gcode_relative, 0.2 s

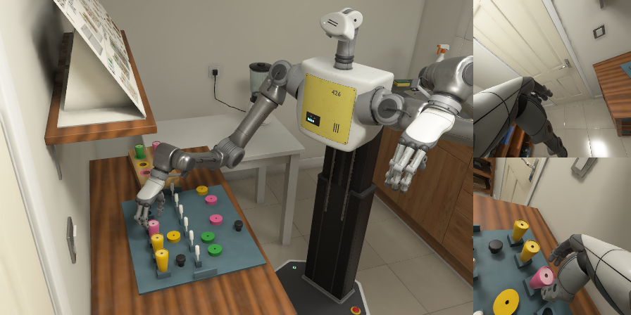R 731 -248 982, 0 0 -100, 98 21 0, 53, tips 13 16 134, 26 85 135, 6 85 135, -11 44 71. L 510 484 1426, 0 0 -100, -100 0 0, 104, tips 9 10 133, 25 -112 135, 7 -113 135, -11 -113 131. Base. Camera 1328 794 1901, -60 -63 -49, -73 68 2

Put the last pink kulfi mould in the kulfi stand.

T1 G91 G1 X0.0 Y-0.5 Z-18.5 A0.0 B0.0 C0.0 S48.1
T1 M100 (thumb) 0.3 3.9 0.0
T1 M100 (index) -0.1 -4.0 0.0
T1 M100 (middle) 0.0 -3.5 0.0
